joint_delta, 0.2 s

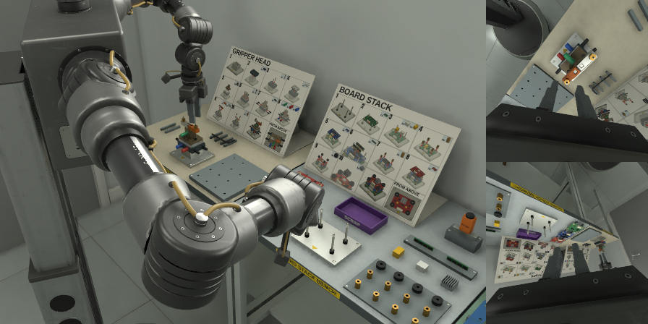R joints 53 80 -71 123 -42 12 54, 400 -310 1107, 19 68 -71, -97 26 -1, 21. L joints 90 59 -118 133 -68 -19 125, 344 359 1031, 0 0 -100, 58 82 0, 34. Torso joints 932. Base. Camera 97 -1057 1774, 23 81 -54, 96 -29 -1

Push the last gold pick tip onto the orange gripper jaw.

L567510517545454560544514 B500500500
